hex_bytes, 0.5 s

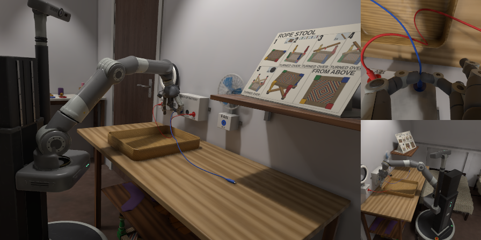R -2 278 1495, 32 94 12, -61 11 78, 0, tips 0 -14 159, 30 95 176, 0 8 160, -30 97 175. Base. Camera 439, 2 22 98, 100 -8 0

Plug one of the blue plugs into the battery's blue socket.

7A67FE821ABB8036FFFFF8008008008008008008008008008008008007FB800800
